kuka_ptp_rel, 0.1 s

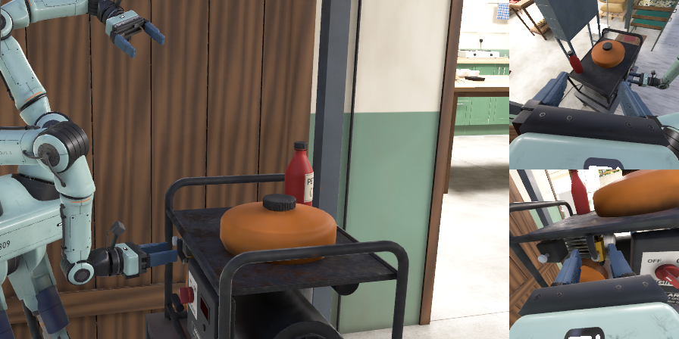R joints -11 72 -9 115 130 87 -14, 390 103 811, 53 85 0, 85 -53 0, 51. L joints 36 -51 -18 110 31 73 90, 136 368 1291, 86 -9 -51, -28 -91 -32, 94. Torso joints 331. Camera 1278 -1197 1405, -44 87 -23, 89 46 3

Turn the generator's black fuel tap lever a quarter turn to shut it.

R: PTP_REL {A1 -0.27, A2 0.26, A3 0.48, A4 -0.82, A5 0.45, A6 -0.70, A7 0.16}
